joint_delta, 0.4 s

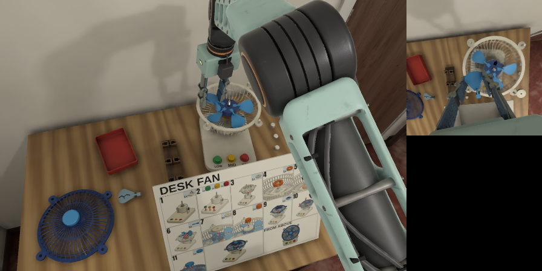R joints -21 54 -28 69 27 58 -22, 669 69 208, 8 2 -100, 22 -98 0, 42. Torso joints 442. Base. Camera 124 242 807, 56 -16 -81, -21 -98 4

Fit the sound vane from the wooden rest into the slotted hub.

R575620441304544573779490 B500500500
